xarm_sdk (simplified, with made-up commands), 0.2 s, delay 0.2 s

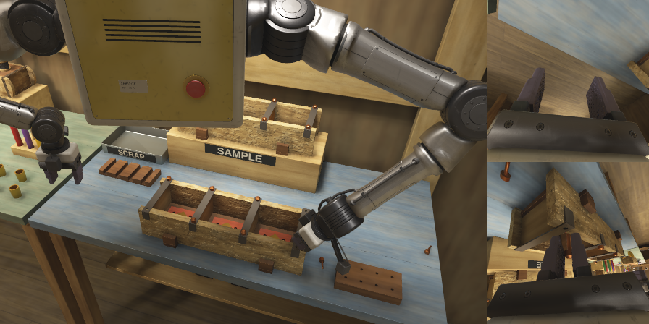R -56 -309 149, 37 34 -87, -68 73 0, 14. L 130 344 190, 0 0 -100, 0 -100 0, 61. Base. Camera -714 -141 888, 80 -2 -60, 0 -100 2
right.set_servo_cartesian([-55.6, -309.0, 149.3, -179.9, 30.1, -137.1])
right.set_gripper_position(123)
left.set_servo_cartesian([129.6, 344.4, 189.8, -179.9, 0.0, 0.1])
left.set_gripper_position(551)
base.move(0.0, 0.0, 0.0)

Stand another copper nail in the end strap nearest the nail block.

right.set_servo_cartesian([-53.9, -310.6, 142.4, -179.8, 30.1, -137.6])
right.set_gripper_position(0)
